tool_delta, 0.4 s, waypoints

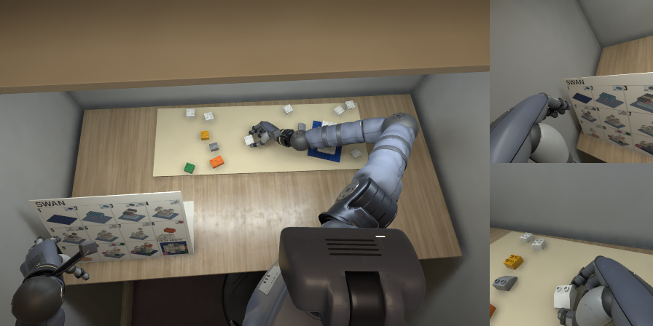R 46 1075 532, -68 71 -17, -22 2 98, 16, tips 15 24 124, 15 66 126, 6 45 63, -10 42 56, -22 42 51. L -402 758 59, 0 100 0, 74 0 -68, 96, tips 15 12 123, 21 -106 124, 4 -106 125, -13 -107 122, -28 -104 102. Camera 1098, 2 93 37, 100 -2 0

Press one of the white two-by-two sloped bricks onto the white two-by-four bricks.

R509500490500500500507t500495500i500507500m500500501r500500501l501499500 L500500500
